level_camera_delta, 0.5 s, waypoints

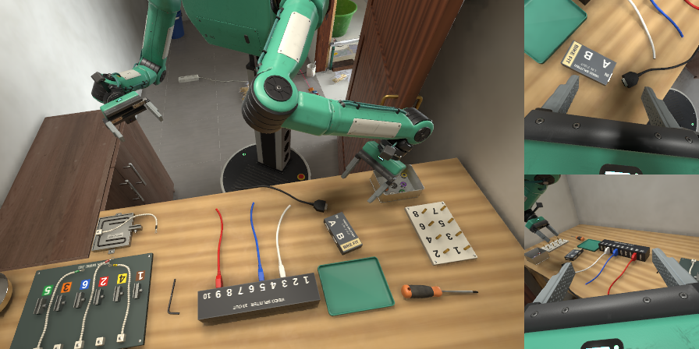R -381 530 567, 67 11 -73, -73 -5 -68, 110. L 232 667 427, -50 81 -30, -60 -8 79, 89. Camera 830, -5 81 58, 100 6 0

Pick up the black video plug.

R500500500 L468538508497543500491
